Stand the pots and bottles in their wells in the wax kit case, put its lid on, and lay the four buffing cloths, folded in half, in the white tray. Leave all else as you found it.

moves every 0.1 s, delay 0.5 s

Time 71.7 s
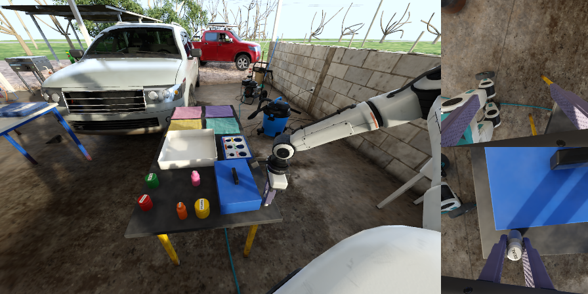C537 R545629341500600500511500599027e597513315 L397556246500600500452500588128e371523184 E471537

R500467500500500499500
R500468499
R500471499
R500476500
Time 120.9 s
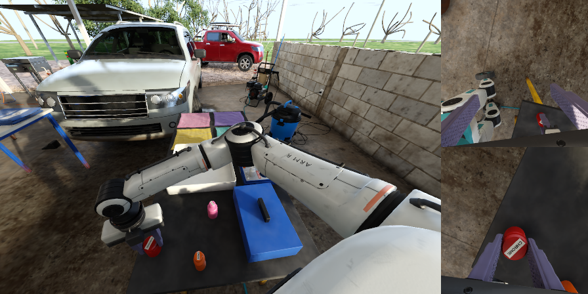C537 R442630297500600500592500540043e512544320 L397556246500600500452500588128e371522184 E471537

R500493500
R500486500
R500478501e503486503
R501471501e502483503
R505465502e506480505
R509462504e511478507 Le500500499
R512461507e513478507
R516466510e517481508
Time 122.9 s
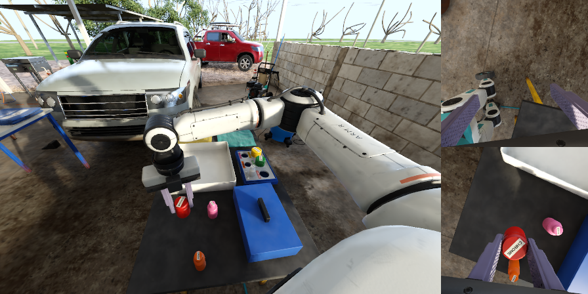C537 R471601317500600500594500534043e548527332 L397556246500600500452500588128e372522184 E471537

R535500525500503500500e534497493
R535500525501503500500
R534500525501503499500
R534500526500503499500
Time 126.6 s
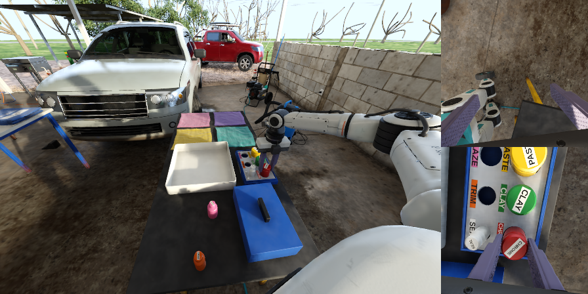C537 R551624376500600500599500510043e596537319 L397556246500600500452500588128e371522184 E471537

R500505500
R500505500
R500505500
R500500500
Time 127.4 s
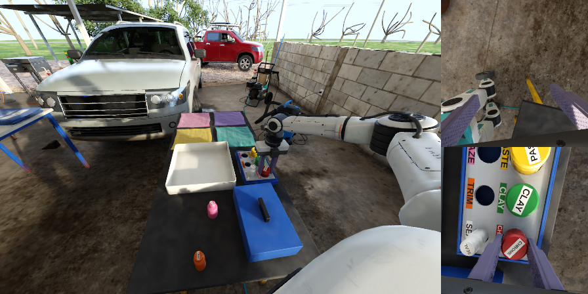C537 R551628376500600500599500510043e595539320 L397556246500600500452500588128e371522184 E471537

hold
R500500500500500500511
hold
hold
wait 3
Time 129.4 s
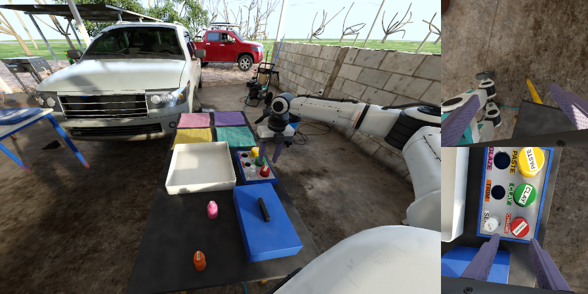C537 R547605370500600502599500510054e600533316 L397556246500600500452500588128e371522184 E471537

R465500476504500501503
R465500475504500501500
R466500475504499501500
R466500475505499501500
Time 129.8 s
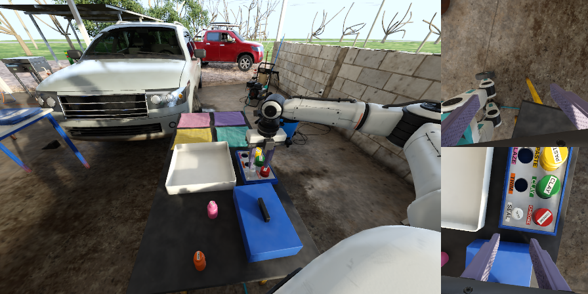C537 R533604359500600509599500510054e599531317 L397556246500600500452500588128e371522184 E471537

R466500475505500501500e475497513
R466500475504500501500e471496513
R466500476504500501500e467497513 Le500500500
R467501476504500501500
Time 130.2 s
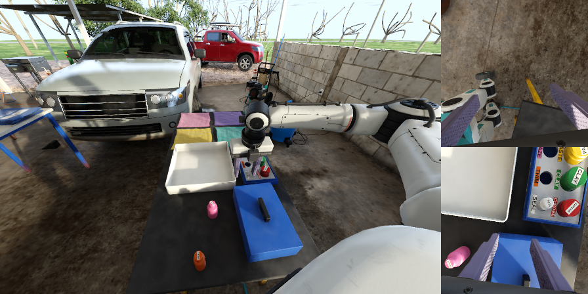C537 R518604348499599516599499511057e591531322 L397555246500600500452500588128e371522184 E471537

R468503477504500501500
R475512483503500500500
R482517489
R490517494
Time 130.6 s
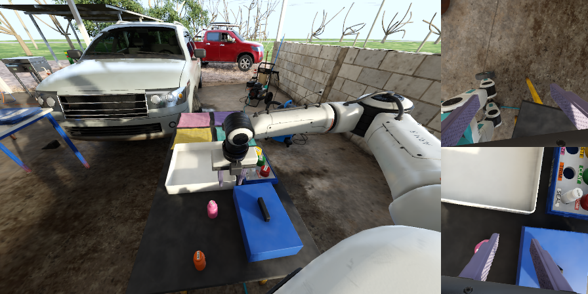C537 R503604337498597523599500510057e578530328 L397555246500600500452500588128e372522184 E471537

R495513497
R498507499
hold
hold
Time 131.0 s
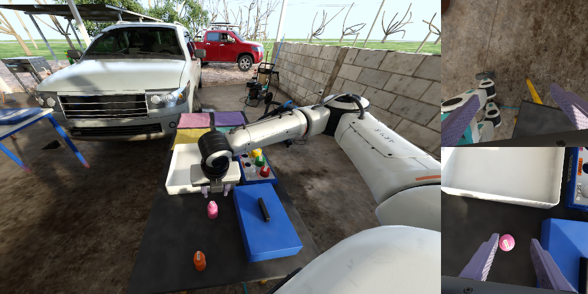C537 R491609330498596528599499510057e564533331 L397556246500600500452500588128e372522184 E471537

hold
R500504500
R500508500
R500512500
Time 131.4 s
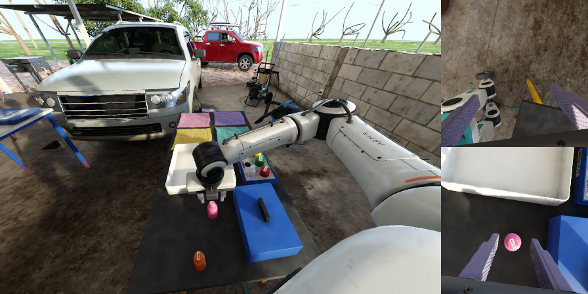C537 R490612329498596527599500510057e562535331 L397556246500600500452500588128e371522184 E471537

R500514500500500500497e497504500
R500518500e497507500
R500521500e498509500
R500520500
R500516500
R500512500
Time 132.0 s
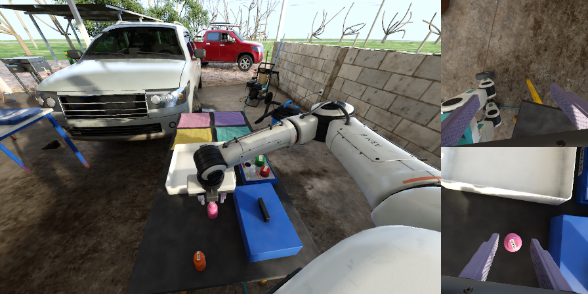C537 R490616329498596527599500510057e562537332 L397556246500600500452500588128e371522184 E471537

R500508500
R500505500
hold
R499500500500500500497
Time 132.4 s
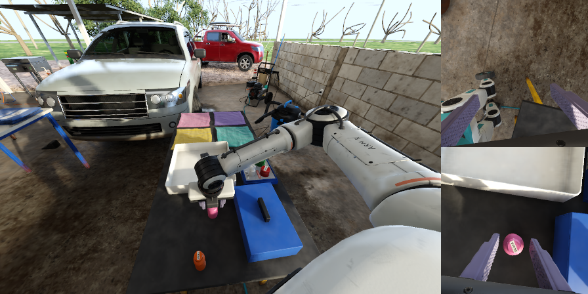C537 R490624329498596527599499511054e561541331 L397555246500600500452500588128e371522184 E471537

hold
hold
hold
hold
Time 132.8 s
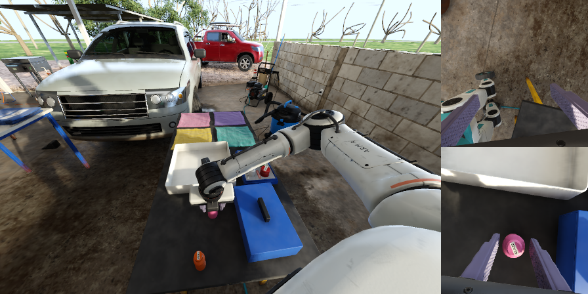C537 R490628329498596527599500510054e561542331 L397555246500600500452500588128e371522184 E471537

R500500500500500500494
hold
R501500500500500500494
hold
R500500500500500500494
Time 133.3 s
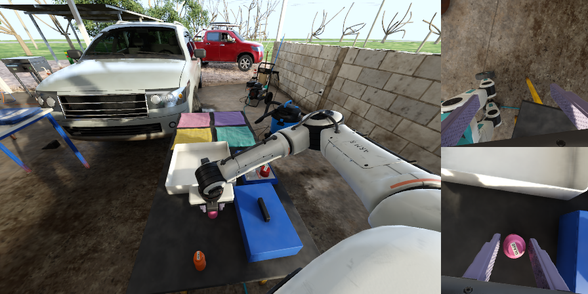C537 R490628329498596527599500510051e560542331 L397555246500600500452500588128e371522184 E471537

hold
hold
hold
R500500500500500500494
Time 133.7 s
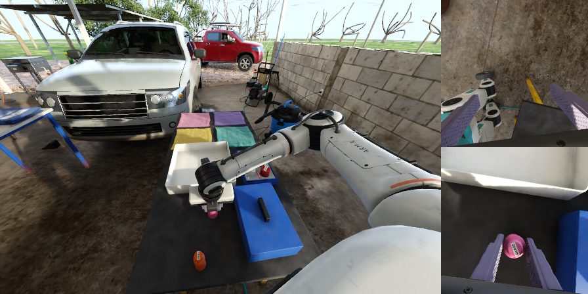C537 R490628329498596527599500510039e561542331 L397555246500600500452500588128e371522184 E471537

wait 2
R500493500
R500486500
R500477500
R502471501
R506465503e511479500
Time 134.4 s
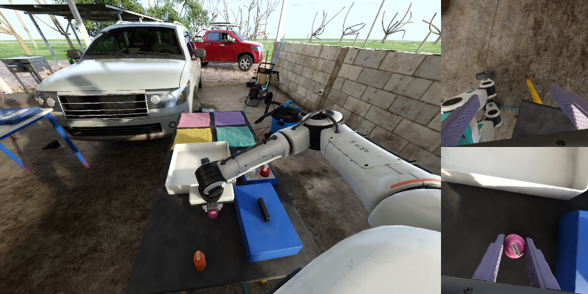C537 R490628329498596527599499510036e561542331 L397555246500600500452500588128e371522184 E471537

R510462507
R514466513
R517473519
R517484529500500500500
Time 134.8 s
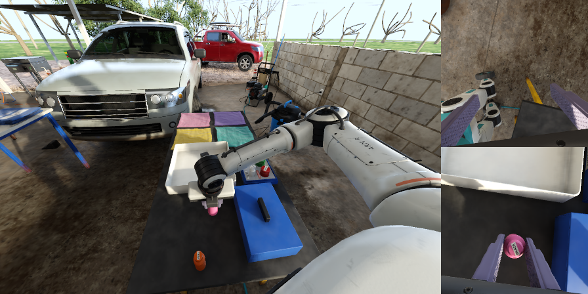C537 R490618329497596527599500510036e562538331 L397555246500600500452500588128e371522184 E471537

R517494536
R517499540
R517500541
R517500541e514500495
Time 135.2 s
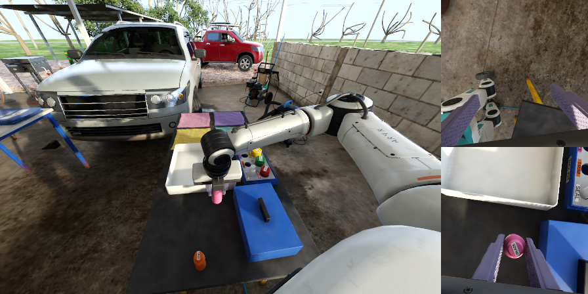C537 R496604334497596527599500511036e571530330 L397556246500600500452500588128e371522184 E471537

R517500541e510499496
R517500541e507499497
R517500540e505501498
R517499541e502500499
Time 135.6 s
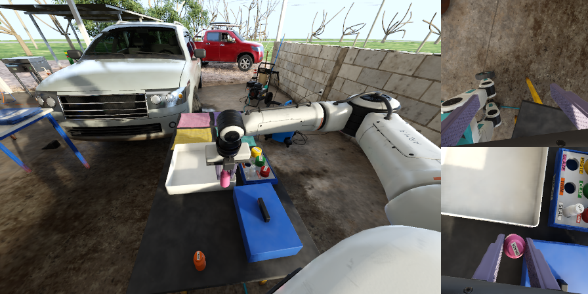C537 R503603351497596527599500510036e580531327 L397556246500600500452500588128e371522184 E471537

R517500541
R517500541
R517500540
R517499540
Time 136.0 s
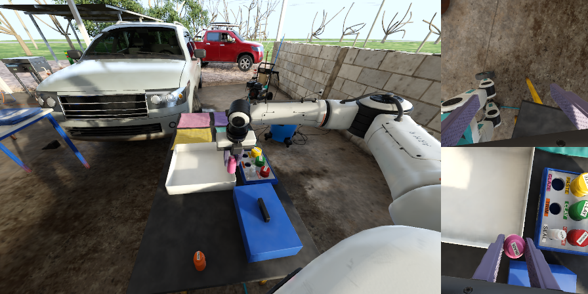C537 R511603369497596527599500511036e583531326 L397556246500600500452500588128e371522184 E471537

R516499541
R516500540
R517503538
R517511532
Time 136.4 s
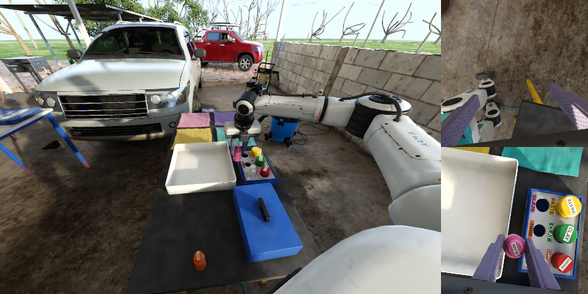C537 R518603387497596527599500510036e582531326 L397555246500600500452500588128e371522184 E471537

R517520524
R513526514e493508502
R507527506
R503523502
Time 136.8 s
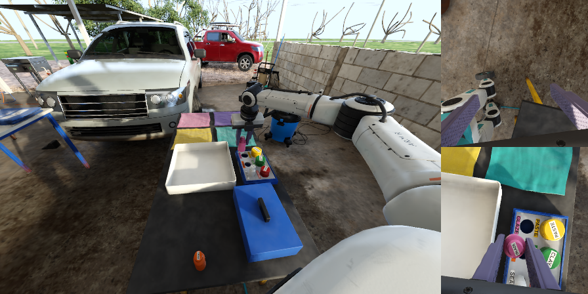C537 R526603405497596527599500511036e575533329 L397555246500600500452500588128e371522184 E471537

R501517500
R501508500
R500502500
hold
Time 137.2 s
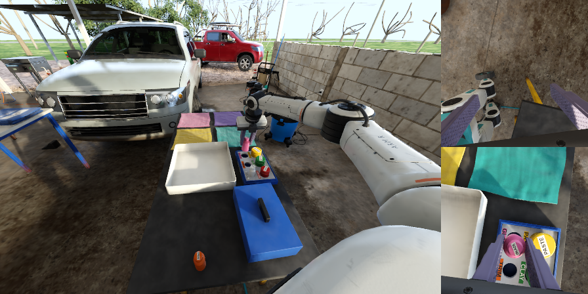C537 R531614412497596527599500510036e571538330 L397556246500600500452500588128e371522184 E471537

hold
R500501500
R500503500
R499505500
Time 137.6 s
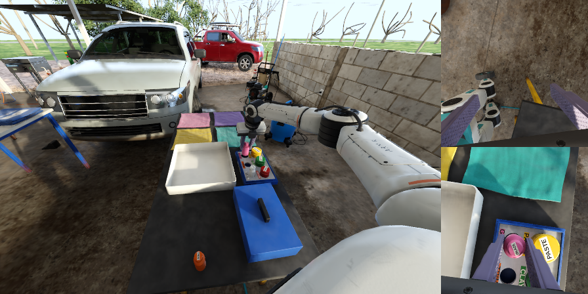C537 R532619412497596527599500510036e571540330 L397556246500600500452500588128e371522184 E471537

R499506500
R499505500
R500505500
R500505500
R500506500
